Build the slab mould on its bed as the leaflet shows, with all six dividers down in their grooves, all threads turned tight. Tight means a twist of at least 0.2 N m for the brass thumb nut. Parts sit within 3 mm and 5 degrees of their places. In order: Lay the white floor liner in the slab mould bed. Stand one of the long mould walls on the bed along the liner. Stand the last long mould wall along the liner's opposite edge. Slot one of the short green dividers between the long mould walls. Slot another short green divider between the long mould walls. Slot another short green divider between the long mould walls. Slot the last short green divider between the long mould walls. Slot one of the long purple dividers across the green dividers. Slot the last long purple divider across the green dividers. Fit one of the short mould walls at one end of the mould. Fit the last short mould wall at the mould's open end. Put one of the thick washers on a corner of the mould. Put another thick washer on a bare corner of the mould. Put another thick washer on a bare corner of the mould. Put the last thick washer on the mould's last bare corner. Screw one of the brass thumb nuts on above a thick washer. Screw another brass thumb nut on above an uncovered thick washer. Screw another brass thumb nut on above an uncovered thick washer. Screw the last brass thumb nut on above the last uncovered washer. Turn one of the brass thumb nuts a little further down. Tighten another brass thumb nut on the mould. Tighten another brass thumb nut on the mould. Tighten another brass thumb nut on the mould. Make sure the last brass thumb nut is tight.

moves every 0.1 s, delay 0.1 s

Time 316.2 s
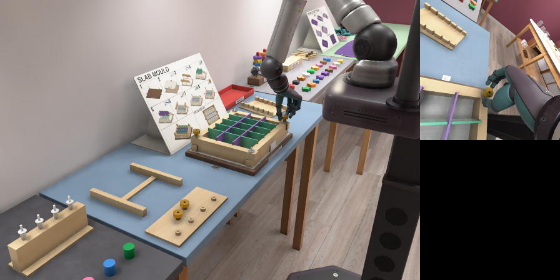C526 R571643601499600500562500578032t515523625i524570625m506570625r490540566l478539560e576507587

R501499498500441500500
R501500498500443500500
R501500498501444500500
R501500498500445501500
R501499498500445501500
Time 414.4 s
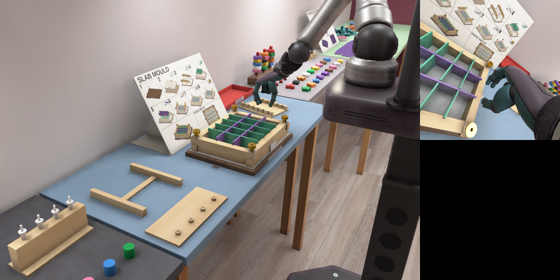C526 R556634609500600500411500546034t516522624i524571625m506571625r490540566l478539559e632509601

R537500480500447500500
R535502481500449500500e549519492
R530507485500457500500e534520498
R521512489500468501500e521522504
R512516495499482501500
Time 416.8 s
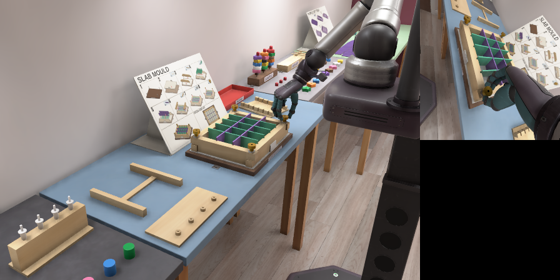C526 R571643601500600500405500469021t515528625i524563626m506563626r490540566l478539559e651524603

Rt501512497i498494498m500495498r500500499l500500499
Rt503525491i498488495m499489494r500500497l500500497
Rt504534486i498483493m499484492l501500497
Rr500500497
R500499498t504533486i497483494m499484493r500500497l501501498
Rl501501498
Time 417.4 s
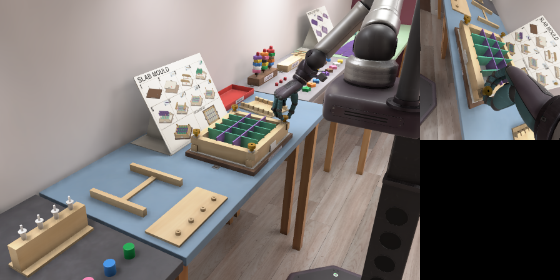C526 R571643601500600500405500469018t514530624i525562625m506562625r490540562l479540556e651524603

R501499498500506500500t505532486r500500497l500500498
R500499498500517500500t505530487i496484494m500486493r500501497l500500498
R500499497500533500500t505528489m501488495l500500498
R499499498500547500500t505526490i496485495m501489495r500501497l500501498
R499499499500557500500i497486495m500489495r500501498l500501498
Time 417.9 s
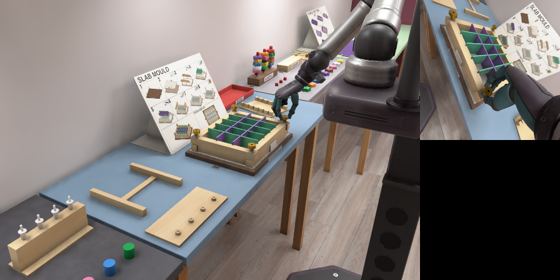C526 R571643601500600499400500502017t512530624i524561625m506561625r490541558l478540553e652522601

R499499499501562500500t507524491i498488496m500489495e495508508
R500499500501563500500t508523492i498490496m500490495r500501499l500501499
R501499500501564500500t510523493i498492497m500490496r500501499
R501499501500564499500t511522493e471539529
R502499501500564499500t512522493r499501499
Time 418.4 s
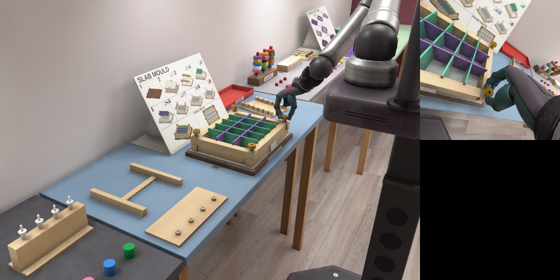C526 R571643601499600499451500587016t508529623i524560625m506561625r490542556l478542551e647531608

R501499498500551499500t513522493m500491496e464540525
R500499497501531499500t515521494m500493497
Rt517520494i497490497r500501500
Rt518519494i497488496
hold
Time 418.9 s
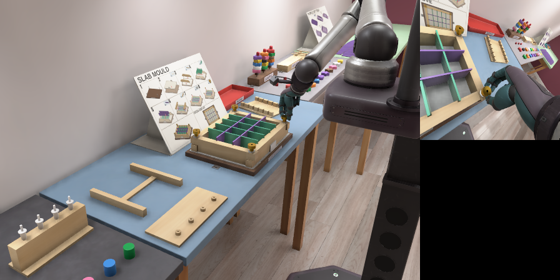C526 R572643601500600500486500599013t509533623i524563625m506558624r490543556l478542551e638541614

Rt517516494m500496498
R495499498500507500500t516516495
R495499498499518500500m500497499
R495499498499529500500e480524510
R495499498500535501500t516515495e477531510
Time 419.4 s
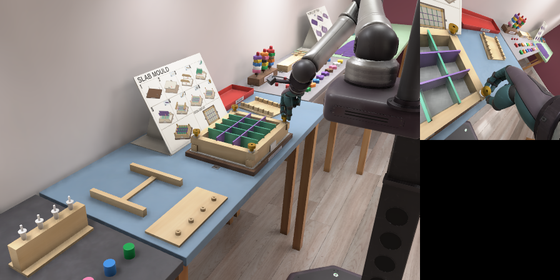C526 R573643601500600500503500600012t508533623i524562625m506557624r490543556l478542551e635545616

R495499498500538500500t508513496i498490497m500496498e478532510
R495499498500540500500e472521508
R496499499500534500500e473508505
Re480500502
R497499499500509500500t512513497m499494497
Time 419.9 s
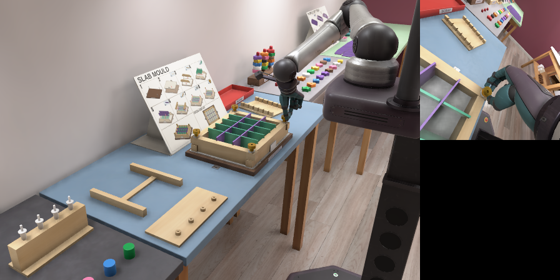C526 R572643600500600500551500586011t505534622i524563626m506559624r490543556l478542551e625552618

hold
hold
hold
R496499500500511500500t513513496i498489496e486494500
R496499500500522500500e477485500
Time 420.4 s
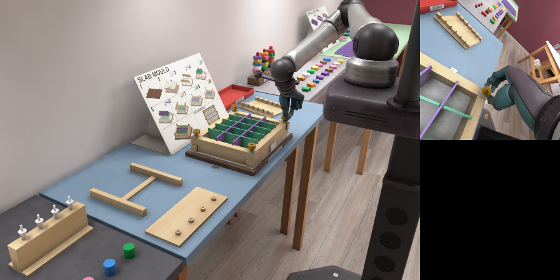C526 R572643600501600500559500581010t505535622i524562625m505557623r490543556l478542551e623552618

R496499500500530501500e475485499
R496498501501531501500
R496498501501531501500t511513497e489500500
R496498502500530500500t512514496i498488496m500494498e488496499
R496498502500530500500e490496499
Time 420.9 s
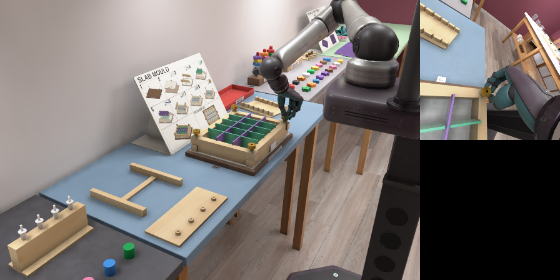C526 R572643600500600500589500547004t502540620i524561625m505555623r490543556l478542551e616548618

R496498502500528500500t513511498i498488497e495500500
R496498502500520501500t513506499i498489497m500496499
Rt511500502i498491498m501497500
Rt511497503i499492498m501499500
Rt510494503i499494498m501500500
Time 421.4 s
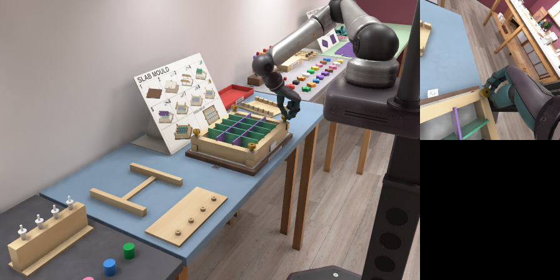C526 R572643600500600499596500526000t505546619i524561626m506555624r490543556l478542551e616548618

Rt510492504i499495499m500501500
Rt507491503m500501500
Rt507488504i499499499m500504500r500499502l500500501
Rt506483505i500504499m500509501r500498506l501497503
Rt506480505i500508499m500512501r500498508l501498505
Rt506478506i500509500m500510501r500498507
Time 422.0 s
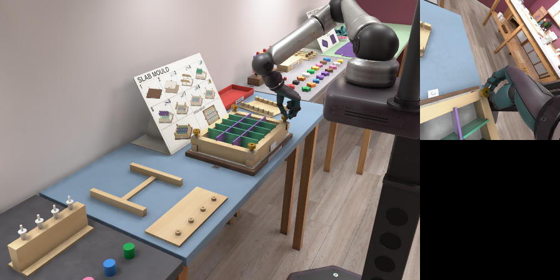C526 R572642600500600499596500526007t504543619i524565625m506564625r490541561l479540554e616548618

Rt509476506i500506500r500499505l500500502
Rt511474506r500500502l500500502
Rt514471506m500501500r500500501
R496505501t516471505l500500502
Rt508494501l500500502
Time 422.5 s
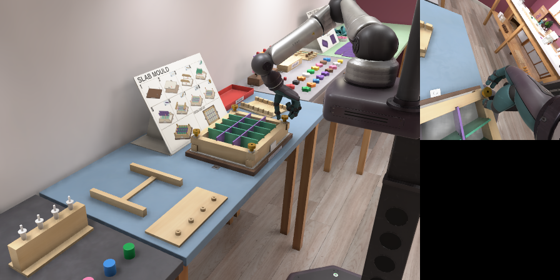C526 R571643601500600500596500526044t518512625i524571625m506570625r490540566l478540558e616548618

Rt500507500
Rt496511500
Rt496509499
Rl501499501
hold
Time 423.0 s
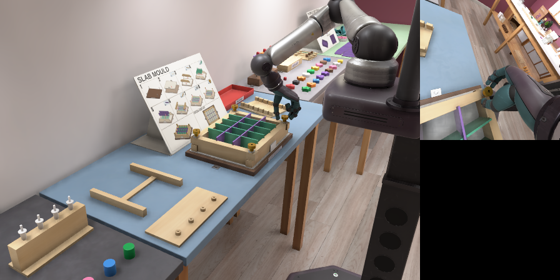C526 R571643601500600500597500526033t516523624i524571625m506570625r490540566l479539560e615548618

hold
R501500499500499500500
R501500499500489500500
R501500499500476500500
R501499499500462500500e496486497
R501499499501454500500
R500499499501449500500e503479496
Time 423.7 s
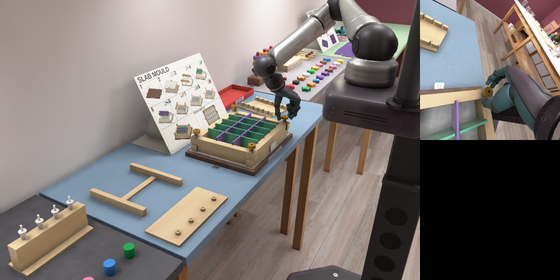C526 R571643601500600500584500555033t515523624i524571625m506570625r490540566l479539560e615544618

R500499499500450500500
R500499498500464500500
R501499498
hold
hold
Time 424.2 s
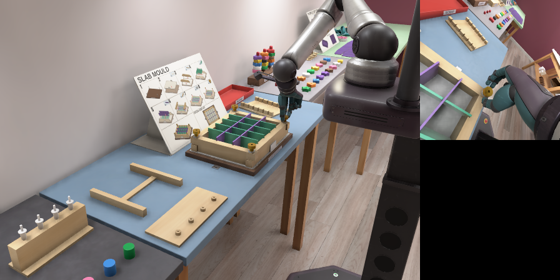C526 R571643600500600500542500591033t515523624i524571625m506570625r490540566l479539560e616537616

hold
hold
hold
R501500500
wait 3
R501499499t500505500i500494500m500494500
Rt500511500i500489500m500489500
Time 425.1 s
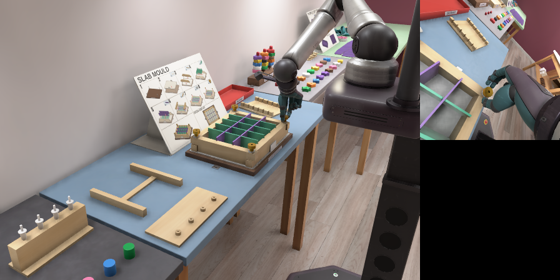C526 R571643601500600500543500591033t515523624i524570625m506570625r490540566l479539560e616537616

hold
Rt500507499i499497499m500497499l500500499
Rt501519493i498493497m499492495r500500497l500500498
Rt503530487i498488494m499487492l501500497
Rt503530487i498486495m499486493r500500497
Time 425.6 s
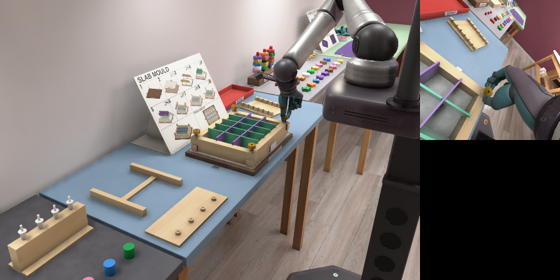C526 R571643601500600500542500591019t515530624i523563625m506564625r490540565l479539559e616537616

Rt503530487i498486495m500486493r500500497l501501497
Rr500500497
Rl500500498
Rr500500497l500500498
R501499500
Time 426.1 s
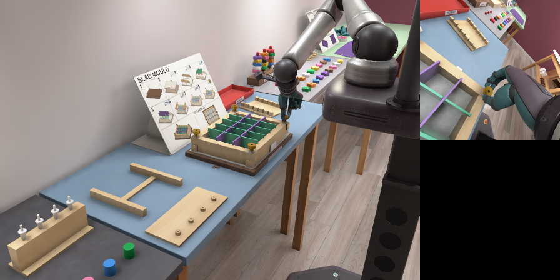C526 R571643600500600500543500590017t516531624i524563625m507563624r490540560l479539554e616537616

Rt503529487m499486494r500501497l500501498
hold
R501499500500502500500
R501499500500511500500t503528488r500501499l500501498e500508502
R501499500500522500500
R502499500500531500500
R502499500500532500500i497487495r499501499l500501499
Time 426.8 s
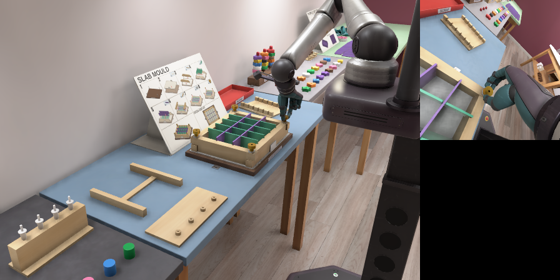C526 R571643600500600500556500583017t513531623i524562625m506563625r490541557l478541551e615541617

R502499499500523500500
hold
Rt510527489m499487494r500501499
hold
Rt511527489
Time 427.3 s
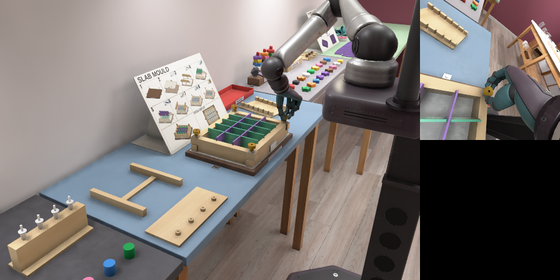C526 R571643601499600500575500566017t510531623i524562624m506563624r490543556l478542550e614543617

Rt509521493i498490497m500491496
R502499499500501500500t503507498i499497499m500497499
Rt499499500i500501500m500501500
Rt499497500i500503500m500503500
Rt500496500i500505500m500506500
Rt502493500i500508500m500507500r500497503l501498503
Rt504494501i500505501m500505501r500498506l501498505
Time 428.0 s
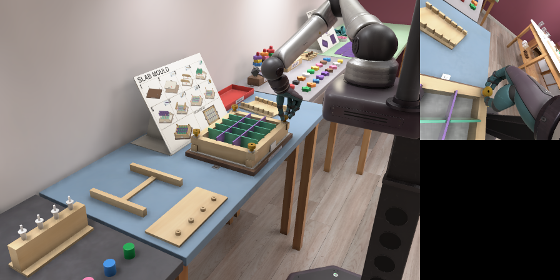C526 R571643600500600500576500566025t510527623i524567625m506567624r490543556l478542550e614543617

Rt504497501r500499505l501497505
Rr500500503l500499505
Rr500501504
R500497499l500501503e501501500
R500484499l501500502e506492498
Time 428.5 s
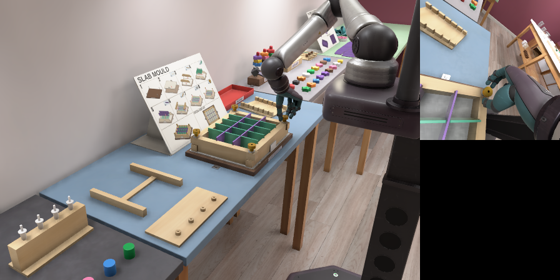C526 R571643600500600500576500565033t514523624i524571626m506571625r490541564l478539558e614543617

R500470498500497500500r500500502e509480495
R495461490500484500500e506470492
R490462481500469500500r500499501l500500501e500468490
R484475473500456500500r500499501e493474491
R481489469500449500500e489482493
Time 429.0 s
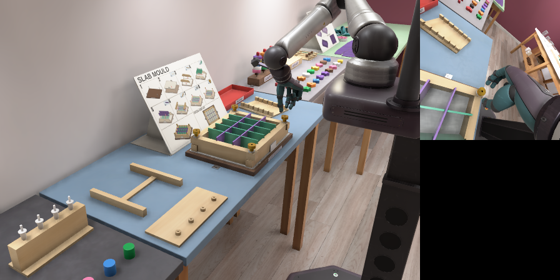C526 R569630597500600500558500581033t514523624i524571626m506571625r490541566l479539559e616532614

R480499466500446500500e487489495
R481502466500445500500e490490495
R481502466500445501500e496489495
R481502466500445501500e501488495
R480502466500445501500e506487495
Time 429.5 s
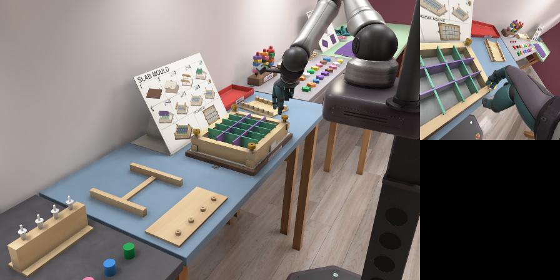C526 R559630581500600500471500596033t514523624i524571626m506571625r490540566l479539560e612526612

R480502466500444501500e510486493
R481502466500444501500e513484492
R481502467500445501500e513483492
R481502467500445500500e509483491
R480502467500445500500
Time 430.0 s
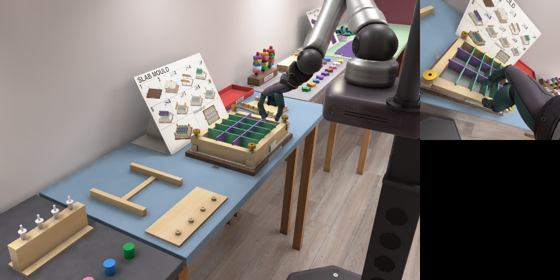C526 R551631567500600500413500549033t514523624i524571626m506571625r490540566l479539560e615519609

R480502467499444501500
R480502467499444501500
R480502468499445500500
R480502468500445500500
R480503468499445500500
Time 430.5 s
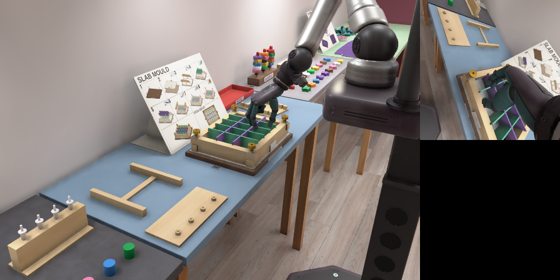C526 R542632551500600501409500458033t514523624i524571626m506571625r490540566l479539560e605511603

R480505469499447500500
R484509474499456500500
R488514481500467500500
R494517489500481500500
R498517495
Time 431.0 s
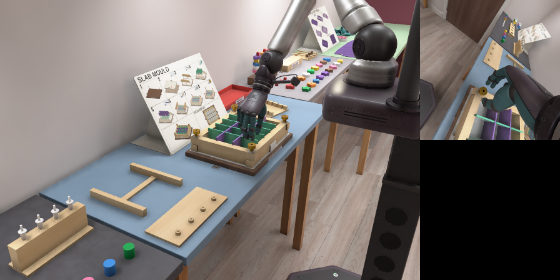C526 R535636540500600501449500414033t514523624i524571626m506571625r490540566l479539560e586515600

R500517499
R500515500
R500511500
R501505500500500500500
hold
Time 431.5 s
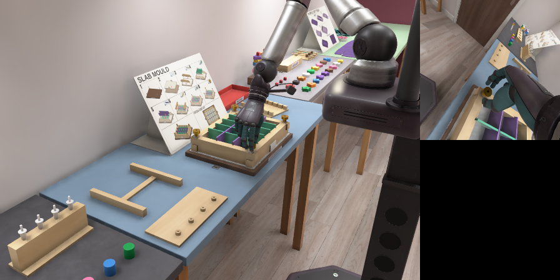C526 R535643540500600500453500412033t514523624i524571626m506571625r490540566l479539560e583521602

hold
hold
Rt501512500i500489500m500489500
Rt501508499i500495499m500496499r500500499l500500499
Rt500504500i500495500m500496500r499500500l501500500
Rt500504499i499496499m500496499r500500499
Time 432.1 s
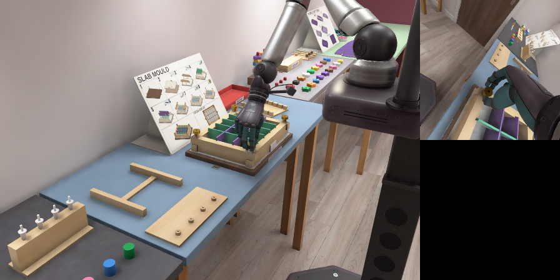C526 R535643540500600500453500412022t515529624i524565625m506566625r490540566l478539559e583521602

Rt501517495i499490498m500490497r500500498l500500498
Rt503525491i498486496m500487495r500500497l500500497
Rr500500497l501500497
Rm499487495r500500497l501501497
Rt502523492r500500497
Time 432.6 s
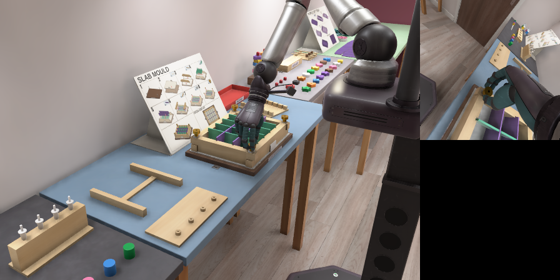C526 R535643540500600500453500412018t515531624i524562625m506564625r490540562l479539556e583521602

Rl500500498
Rt502522492m500489495r500500497l500500498
Rt502521493i498489497l500500498
R501499500500506500500t502520493m500490496r500501497l500501498
R501499500500517500500i498490497l500501498
R500499500500531500500m500490496
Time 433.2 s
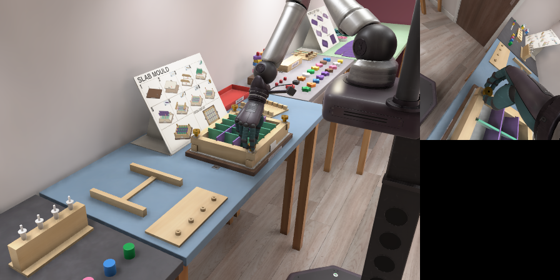C526 R535643540500600500449500414018t515530624i524562626m505564625r490540558l478540553e584521603

R500499499500544501500t502519494r500501499l500501499e513512512
R500499500500552501500m501491496l500501499
R501499500500556500500t502520493r500501499e505534518
R501499500500557500500t502523492i498490496m500491496r500501499
R501499500500557500500t503525491i498489496m499489496
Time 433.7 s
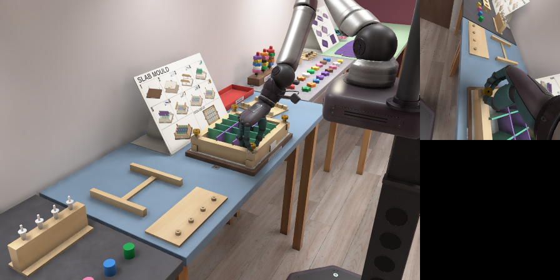C526 R535643540500600499405500467018t514530624i524562626m506563625r490542556l478542551e587531609

R501499500501557500500t504526490i498488495m499488495r499501499e465554502
R501499500501557500500
R501499500501554500500e454555487
R501499500501548500500
R501499501501543500500e466544483
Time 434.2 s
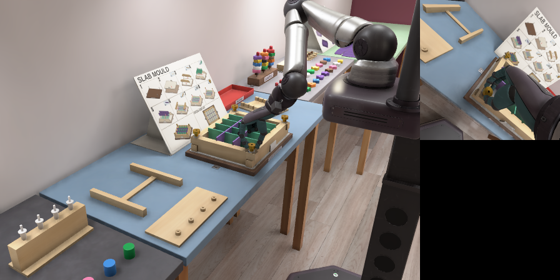C526 R535643539500600499413500550017t513531624i525561625m505563625r490543556l478542551e570555606

R502499501501541499500e468530480
R502499501501533499500e472514480
R502499501501520500500t508525491
hold
Rt510524491
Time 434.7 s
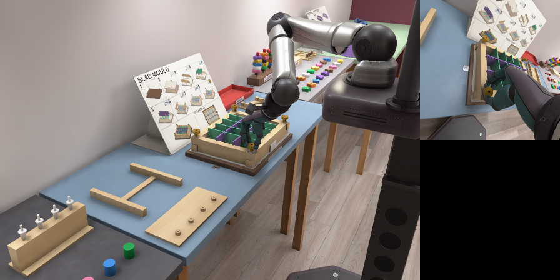C526 R534643539500600500446500584016t511531624i525561625m506563625r489543556l478542551e561562600

hold
hold
Rt505512497i498494499m500494498
Rt499500500i500499500m500499500
Rt500498500i500502500m500502500
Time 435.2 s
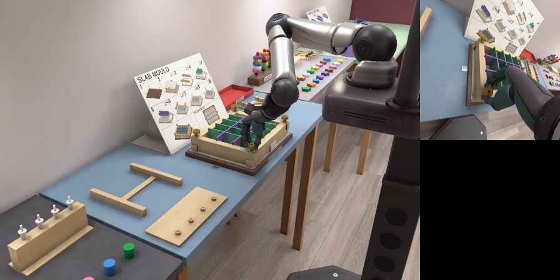C526 R535643539499600500447499585019t511529624i526562626m506564626r489543556l478542551e561562599

R502499501t500496500i500504500m500504500
Rt501495500i500506500m500506500r500499502l500499501
Rt503495500i499506500r500498506l500500503
Rt503497501i499504500m501502500r500499504l500499504
Rr500499503l501498506
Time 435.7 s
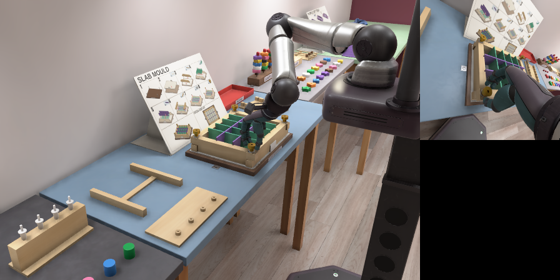C526 R535643540500600500447500585031t513524624i525569626m506570626r490541560l478541553e561562600

Rt501501500i499500500r500499505
Rt501501500l501499502
Rr500500504l500500502
hold
Rr500500501
Rl501500501
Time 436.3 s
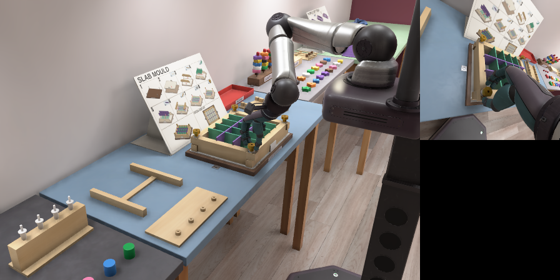C526 R535643540500600500447500585030t515524625i524569625m507569626r490540566l479539559e561562600

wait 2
Rt500506500i500495500m500494500
hold
Rt500506500i500494500m500494500
Rt500500499i500494500m500494500
Rt500502499i500499499m500498499
Rt501515496i499494498m499493497r500501499l500500499
